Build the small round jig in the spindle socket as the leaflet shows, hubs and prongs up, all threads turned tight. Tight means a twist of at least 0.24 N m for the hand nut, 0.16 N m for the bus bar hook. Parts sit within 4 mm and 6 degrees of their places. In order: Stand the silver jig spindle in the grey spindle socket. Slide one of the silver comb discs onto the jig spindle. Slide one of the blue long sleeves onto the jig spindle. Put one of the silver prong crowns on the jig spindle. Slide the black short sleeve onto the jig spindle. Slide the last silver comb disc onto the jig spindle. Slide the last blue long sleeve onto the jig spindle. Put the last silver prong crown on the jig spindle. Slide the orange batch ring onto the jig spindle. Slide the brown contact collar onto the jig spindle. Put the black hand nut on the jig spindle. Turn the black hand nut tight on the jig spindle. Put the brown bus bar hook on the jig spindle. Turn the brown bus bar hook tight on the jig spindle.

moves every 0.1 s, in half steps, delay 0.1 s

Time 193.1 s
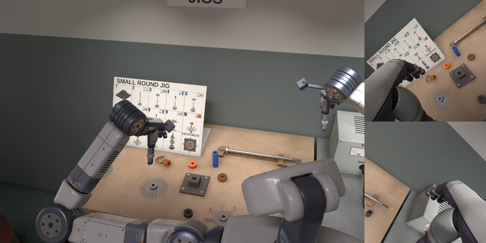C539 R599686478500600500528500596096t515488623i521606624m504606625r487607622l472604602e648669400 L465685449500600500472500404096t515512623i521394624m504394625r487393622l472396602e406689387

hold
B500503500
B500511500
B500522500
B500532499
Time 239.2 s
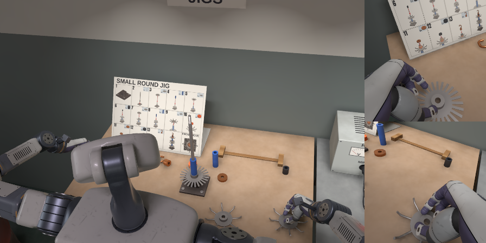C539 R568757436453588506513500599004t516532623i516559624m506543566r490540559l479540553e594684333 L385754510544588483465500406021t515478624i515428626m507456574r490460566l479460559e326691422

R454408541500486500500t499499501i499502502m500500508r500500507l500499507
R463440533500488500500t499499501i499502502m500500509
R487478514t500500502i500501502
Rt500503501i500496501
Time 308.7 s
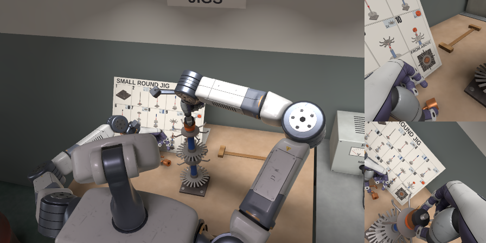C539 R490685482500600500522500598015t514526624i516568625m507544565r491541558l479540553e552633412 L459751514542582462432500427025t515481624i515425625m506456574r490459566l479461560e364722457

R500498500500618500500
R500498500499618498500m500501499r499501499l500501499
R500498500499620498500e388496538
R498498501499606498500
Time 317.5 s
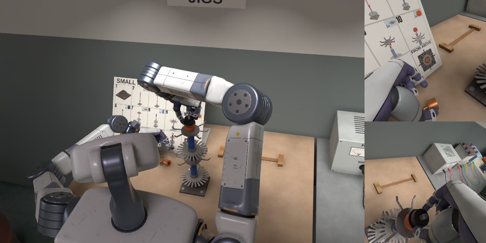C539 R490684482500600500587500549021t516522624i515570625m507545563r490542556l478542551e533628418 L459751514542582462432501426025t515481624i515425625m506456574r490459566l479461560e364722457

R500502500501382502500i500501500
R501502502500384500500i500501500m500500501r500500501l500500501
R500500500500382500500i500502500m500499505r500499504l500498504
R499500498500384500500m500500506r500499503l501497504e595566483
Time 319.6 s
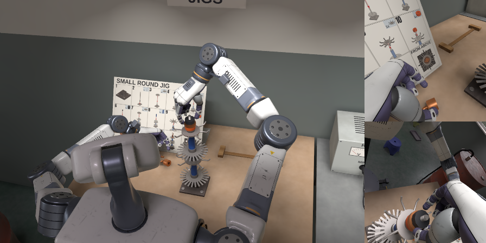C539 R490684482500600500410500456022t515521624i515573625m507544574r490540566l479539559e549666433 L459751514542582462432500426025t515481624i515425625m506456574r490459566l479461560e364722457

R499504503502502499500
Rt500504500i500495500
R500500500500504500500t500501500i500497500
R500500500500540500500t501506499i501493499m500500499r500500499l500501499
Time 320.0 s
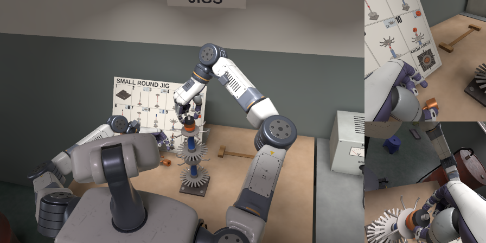C539 R490685482500600500409500458018t515523624i515569626m507544574r490540566l479539559e550666433 L459751514542582462432500426025t515481624i515425625m506456574r490459566l479461560e364722457

R502500499500586500500t501512497i502489497m500500497r500500497l501500498e578492451
R504500498500610500500t502513497i502488497l501500497
R504500498501616502500t502514497i501487497m500500497r500500497l501500497e575466432
R500500500502614504500m500500497r500500497
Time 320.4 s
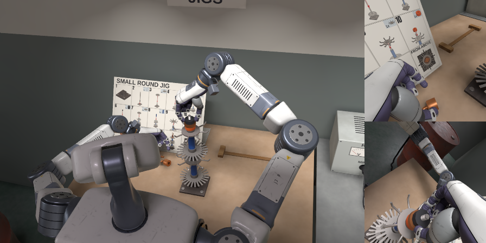C539 R490685482501600500404501527016t515524624i516568625m507544571r490540563l479539556e565662422 L459751514542582462432500427025t515481624i515425625m506456574r490459566l479461560e364722457

R497498499501608502500m500500497r500500497l500500498
R499498498501602502500m500500497r500500497l500500498e508428452
R500500500503602501500
R500498500501606502500m500500497r500501497l500501498
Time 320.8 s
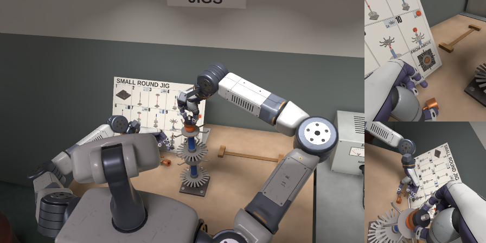C539 R490685482500600500449500586016t515525624i515568625m507544567r491540559l479539554e568649411 L459751514542582462432500426025t515481624i515425625m506456574r490459566l479461560e364722457

R497498499501608502500
R498498501500612500500m500500497e423420501
R498498501500616500500m500501498r499501499l500501499
R500498500500618500500e392438520
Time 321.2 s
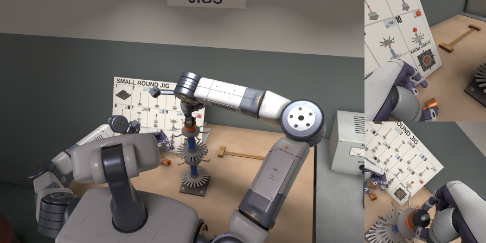C539 R490685482500600501526499596016t515525624i515568626m507544564r490541557l479540552e553633411 L459751514542582462432500427025t515481624i515425625m506456574r490459566l479461560e364722457

R500498500500618500500
R500498500500618500500r500501499l500501499e384474533
R498498501498618501500
R497498499498614501500
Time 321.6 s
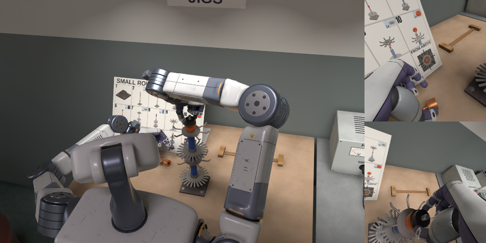C539 R490685482500600501590500543017t515525624i515568626m507545563r490542556l478541551e531627418 L459751514542582462432500426025t515481624i515425625m506456574r490459566l479461560e364722457

R499498498499590498500e436528541
R499498498499562498500e468536538
R501498497498532501500
hold
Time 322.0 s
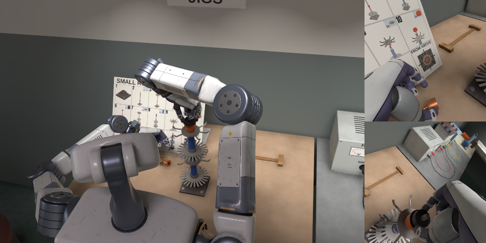C539 R490685482500600500600500496017t515525624i515568626m507545563r490542556l478542551e522633425 L459751514542582462432500426025t515481624i515425625m506456574r490459566l479461560e364722457

R499498498500500500500
hold
Rt502512497m500500499r500501499
Rt501506499i501494499r500501500
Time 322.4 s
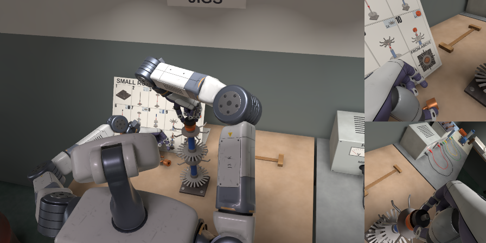C539 R490685482501600500600500496017t515525624i515568626m507545563r490542556l478542551e522633425 L459751514542582462432500426025t515481624i515425625m506456574r490459566l479461560e364722457

R500498500500498500500t500499500i500501500m500500501r500499500e506508503
R499498498500468500500t500498500i500502500m500500501r500499500e518490488
R500498500500424500500t500496500i500504500e542462459
R502498499500394500500t500496500
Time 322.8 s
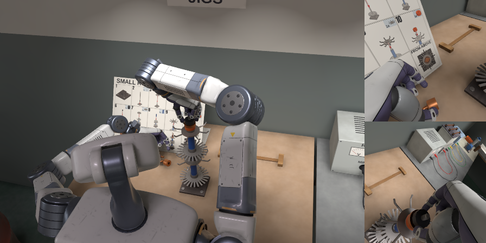C539 R490685483500600500598499522020t515522624i515571626m507545564r490542556l478542551e527630421 L459751514542582462432500427025t515481624i515425625m506456574r490459566l479461560e364722457

R501500497500384500500t500498500i500503500m500499503r500499502l500499502
R502502499501382502500m500499506r500499506l500499503
R501502502500382500500r500499505l501498506
R500500500500384500500m499500506l500500504e608548473
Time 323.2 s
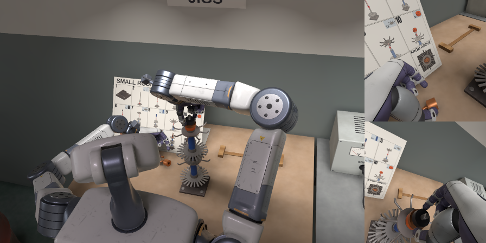C539 R490685482500600500547499588023t515520624i515574626m507544569r490540561l478540554e548633415 L459751514542582462432500426025t515481624i515425625m506456574r490459566l479461560e364722457

R499500498500382500500m499500505r500500502l500500502
R500500500501386502500r500500502l500500502
R501502502499394503500m500500502r500500502e566574496
R502502504498398501500r500500502e542562502
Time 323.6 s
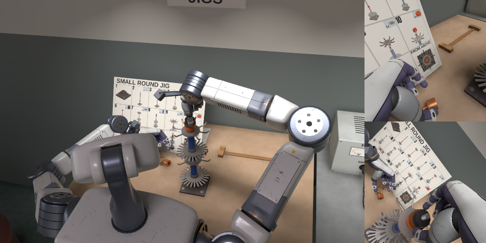C539 R490685482500600501468499595023t515520624i515574626m506543573r490540563l478540557e566646412 L459751514542582462432500426025t515481624i515425625m506456574r490459566l479461560e364722457

R501502502500398500500m500500501r500500502l500500501
R500500500500400500500r500500502
R501502502500398500500r500500502l501500501e487560543
R499502503500390500500
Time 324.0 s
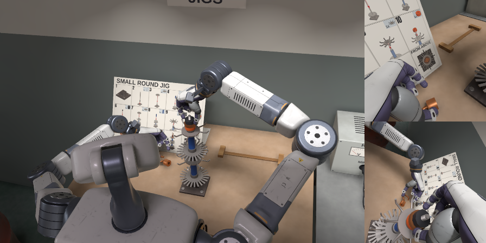C539 R490685482500600500413500549023t515520624i515574626m506543574r490540565l478540559e568660418 L459751514542582462432500426025t515481624i515425625m506456574r490459566l479461560e364722457

R498502501500384500500
R498502501500384500500l500499501e423524564
R498500501500404500500
R497500499499430498500
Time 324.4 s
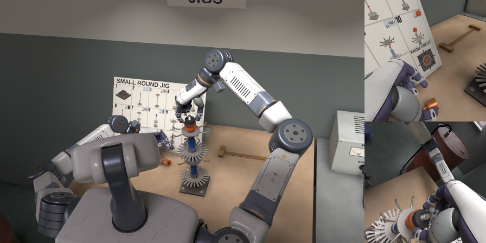C539 R490685483499600500404499473023t515520624i515574626m506543574r490540566l479539560e554666430 L459751514542582462432500426025t515481624i515425625m506456574r490459566l479461560e364722457

R499500498499460498500
hold
hold
hold
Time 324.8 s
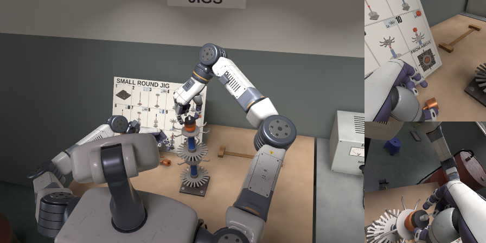C539 R490685482499600500410499456023t515520624i515574626m506543574r490540566l479539560e549666433 L459751514542582462432500426025t515481624i515425625m506456574r490459566l479461560e364722457

hold
hold
hold
R500502500
hold
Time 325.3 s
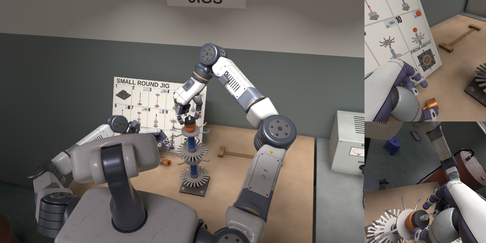C539 R490685482500600500410500456023t515520624i515574626m506543574r490540566l479539560e549666433 L459751514542582462432500426025t515481624i515425625m506456574r490459566l479461560e364722457

hold
hold
Rt500505500i500494500
hold
R503500501502502499500t500505500i500493500
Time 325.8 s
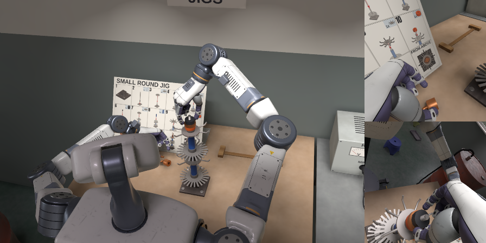C539 R490685482500600500410500456018t515523624i515570626m506543574r490540566l479539560e549666433 L459751514542582462432500426025t515481624i515425625m506456574r490459566l479461560e364722457

R501500502502510499500t500504500i500493500
R500500500500548500500t500502500i500495499
R500500500500590500500t501507498i501492497m500500498r500500498l500501498e579488448
R504500498501614502500t502513497i502488496m500500497r500500497l501500497
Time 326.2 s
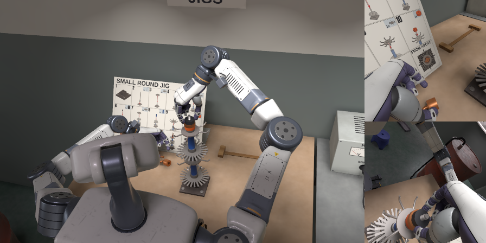C539 R490685483501600500401501488016t514524625i515567626m506543574r490540566l479539559e558665428 L459751514542582462432500426025t515481624i515425625m506456574r490459566l479461560e364722457

R503498496501618502500t502514497m500500497l501500497
R499498498502612504500i501488497m500500497r500500497l501501497e552452436
R497498499501606502500t503513497m500500497r500500497l501500497
R497498499501604502500m500500497l500500498
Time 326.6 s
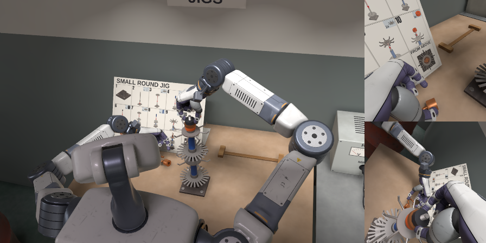C539 R490685482500600500424500565015t514525624i515567625m506543570r490540562l479540555e569656415 L459751514542582462432500426025t515481624i515425625m506456574r490459566l479461560e364722457

R499498498501602502500m500500497r500500497l500500498
R500498500501604502500e464418476
R500498500500608500500m500500497r500500497l500501498
R497498499500614500500
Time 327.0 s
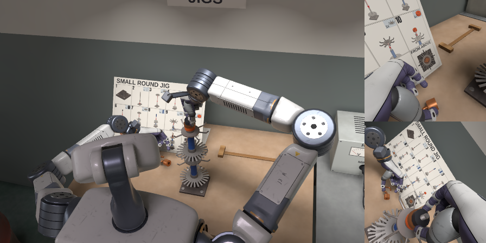C539 R490685482500600500489500599015t515525624i515567625m506543566r491540559l479540553e562640410 L459751514542582462432500427025t515481624i515425625m506456574r490459566l479461560e364722457

R498498501500616500500m500500497r499501498l500501498e403430514
R498498501500618500500
R498498501500618500500e383458527
R498498501499618498500m500501499r500502499l500501499
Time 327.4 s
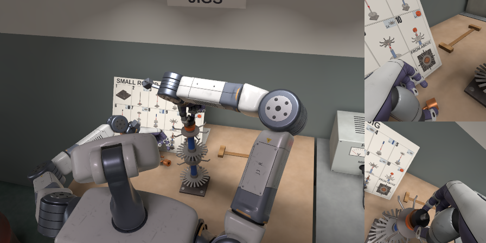C539 R490685482499600501566500575015t515525624i515567625m506543564r490541557l478541551e541628414 L459751514542582462432500426025t515481624i515425625m506456574r490459566l479461560e364722457

R500498500499618498500
R497498499500608500500
R497498499498586501500e442530540
R499498498497556499500e474536537
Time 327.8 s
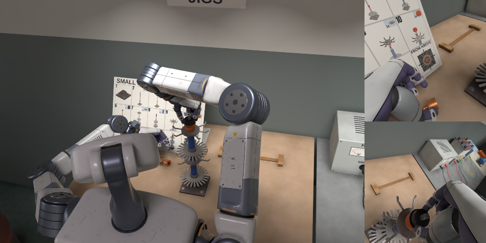C539 R490685483500600501600500509015t515525624i515567625m506544563r490542556l478542551e524630422 L459751514542582462432500426025t515481624i515425625m506456574r490459566l479461560e364722457

R501498497497526499500
R501498497500508500500
hold
hold
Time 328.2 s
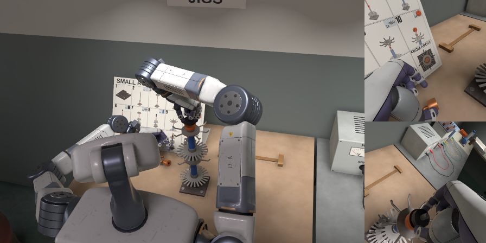C539 R490685482500600501600500497015t515525624i515567625m506544563r490542556l478542551e523633425 L459751514542582462432500426025t515481624i515425625m506456574r490459566l479461560e364722457

hold
hold
R499496498
R499494498
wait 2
Rt501508498i501492498 L503516496t500498500i500502500
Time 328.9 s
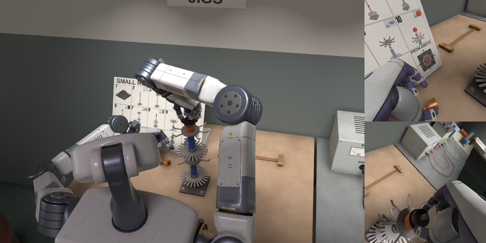C539 R490685482500600501600500497015t515525624i515567625m506544563r490542556l478542551e523633425 L459751514542582462432500426025t515481624i515425625m506456574r490459566l479461560e364722457

R500496500500492500500t500501500i500499500e510506501 L504534495t500494499i500506499m500500499r500500498l500500499
R500496500500452500500t500498500i500502500e525478475 L505548493500498500500t500498500i500502500m500500501r500501500l500499500
R502496499500408500500t500496500i500504500e554460453 L506552494t500494499i500505499m500500499r500500499l500500499
R502498495500388500500t499495500i500504500 L503544494t500500501i500501500m500500501r500500501l500500501
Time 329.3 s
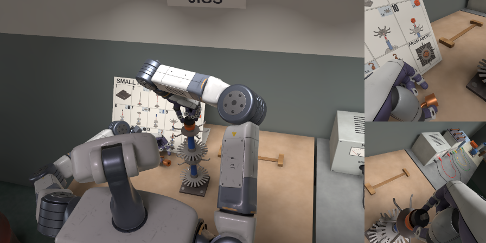C539 R490685483500600501595500530019t515523624i514570626m506544563r490542556l478542551e528629420 L460760513542582462433500426019t515477624i515429625m506457574r490460565l479461559e365725455

R501500497500382500500t500497500 L501532497t500496499i500505499m500500499r500500499l500500499
R501504502500382500500i500502500m500499502r500499502l500499501 L501518502t500502501i500498501m500500501r500500501l500500501
R501502502498382501500m500500506r500499504l500498504
R500500500499382503500m500500506l500499503
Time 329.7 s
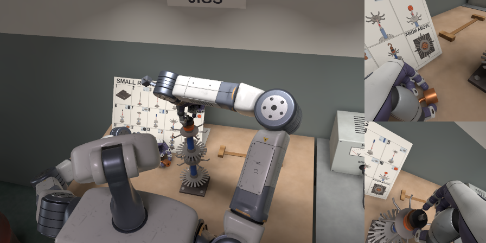C539 R490685482500600500540500592023t515520624i515573626m506544565r490541558l478541552e551634414 L460765513542582462433500426019t515477624i516429625m506457574r490460566l479461560e366727454

R500500500501384502500m500500506r500499506l501499505e597568482 Lt500501500
R502502499501390502500m500500502
R500502500500394500500m500500502r500499505l500500503
R501502502500398500500m500500502r500500502l500500502e534564509
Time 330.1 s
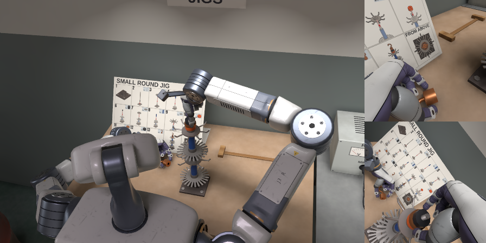C539 R490685482500600500461500592023t515520624i515573626m506544570r490540564l479540557e567649412 L460764512542582462433501426020t515478624i516428626m506457574r490460566l479461560e366727454

R499502503498400501500r500500502l500500502
R499502503498400501500m500500502
R498502501500394500500m500500502e477560551 L500500500
R501502502500390500500m500500502l500499501
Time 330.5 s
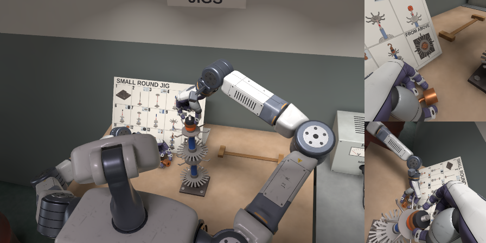C539 R490685482500600499409500542023t515520624i515573626m506543573r490540566l478540559e567661419 L460764512542582462433501426020t515478624i516428626m506457574r490460566l479461560e366727454

R500502500500384500500e436534562
R498502501500390500500
R497500499500412500500l501500500
R499500498500440500500
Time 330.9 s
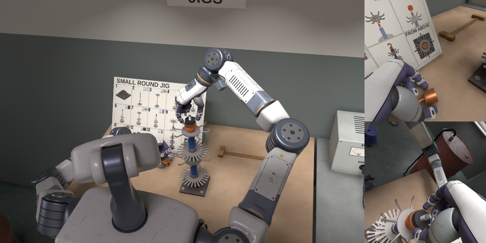C539 R490685482499600499405499468023t515520624i515573626m506543574r490540566l478539560e553667431 L460765513542582462433500426020t515478624i516428626m506457574r490460566l479461560e366727454

R502500499502470499500
hold
R500500500
hold
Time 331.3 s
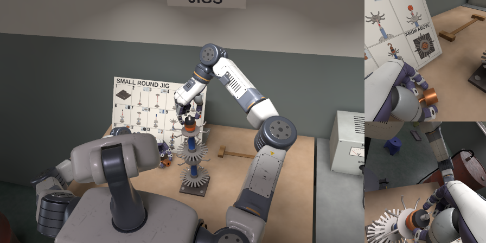C539 R490685482499600500410500456023t515520624i515573626m506543574r490540566l479539559e549667433 L460764512542582462433500426020t515478624i516428626m506457574r490460566l479461560e366727454

hold
hold
hold
R500502500
hold
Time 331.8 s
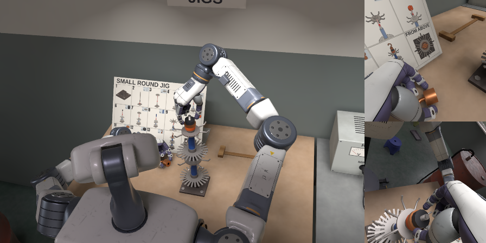C539 R490685482500600500410500456023t515520624i515573626m506543574r490540566l479539559e549667433 L460764512542582462433501426020t515478624i516428626m506457574r490460566l479461560e366727454

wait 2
Rt500505500i500494500
R500498500500502500500
Rt500505500i500494500
R500500500500510500500t500501500i500497500e511490492
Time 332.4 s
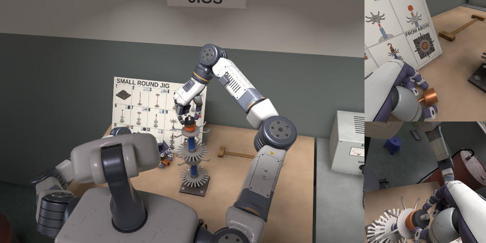C539 R490685482500600500410500457018t515523625i515570626m506543574r490540566l479539559e549667433 L460764512542582462433500426020t515478624i516428626m506457574r490460566l479461560e366727454

R500500500499550498500t500505499i501493499r500500499l500500499
R502500499499592498500t501511498i502489497m500500497r500500497l500500498
R504500498500612500500t501514497i502487496l501500497e586482436
R504498498503616501500t502513497m500500497r500500497
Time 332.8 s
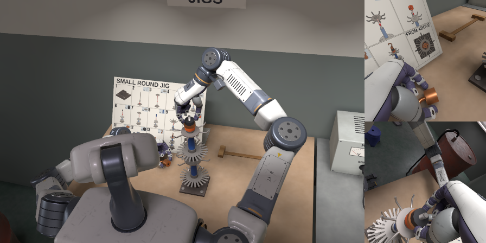C539 R490685482501600499400501499016t514524624i516566625m506543572r490540564l479539558e562664424 L460764513543582462433501426020t515478624i516428626m506457574r490460566l479461560e366727454

R499498498503616501500t503514497i501488497m500500497r500500497l501500497
R497498499503612501500m500500497r500500497e529436444
R497498499501606502500t504514497m500500497r500500497l500500498
R499498498501604502500m500500497r500500497l500500498e482420467
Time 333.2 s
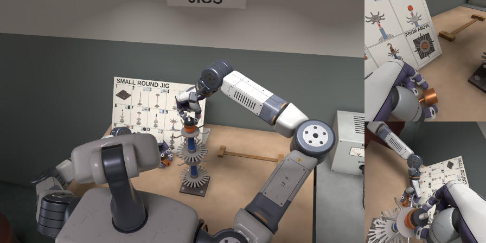C539 R490685482501600499431501572015t514525624i515567625m507544568r490540561l480539555e568652413 L460764513542582462433501426020t515478624i516428626m506457574r490460566l479461560e366727454

R500498500500606500500
R498498501502608499500m500500497r500501497l500501498
R496498502502614499500e416422504
R498498501502616499500
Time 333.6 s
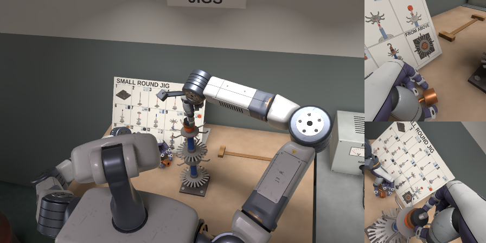C539 R490685482500600499501501600015t515525624i515567625m507544565r491540558l479540552e557636411 L460764512542582462433500426020t515478624i516428626m506457574r490460566l479461560e366727454

R498498501499618498500m500501498r499501499l500501499e387444522
R500498500499620498500
R500498500499620498500e384480533
R498498501499618498500r500502499l500501499
